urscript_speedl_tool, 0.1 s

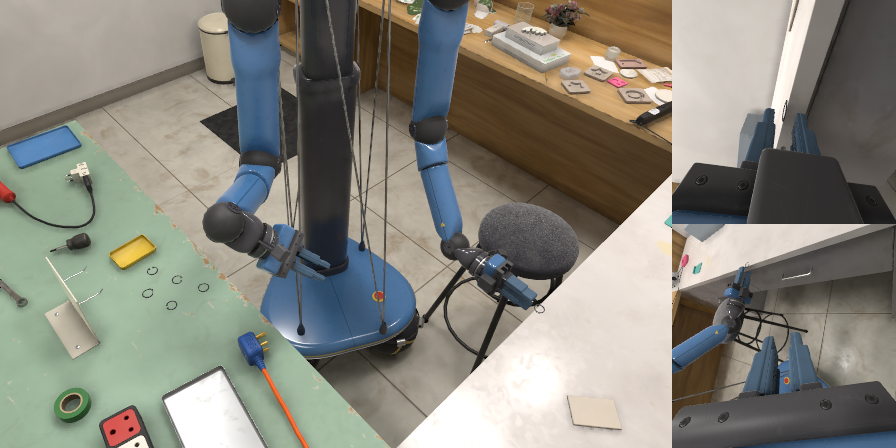R -15 825 674, 79 61 1, -36 49 -79, 16. L 485 1016 748, 68 3 -73, -5 100 0, 22. Base. Camera 1018, 2 72 70, 100 -2 0

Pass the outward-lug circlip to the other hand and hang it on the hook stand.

speedl(in_tool([0.000, 0.000, 0.000, 0.00, 0.00, 0.00]), a=5) # right
rq_move(211) # right
speedl(in_tool([0.004, 0.003, 0.039, 0.05, 0.04, 0.08]), a=5) # left
rq_move(194) # left
set_base([0.000, 0.000, 0.00])
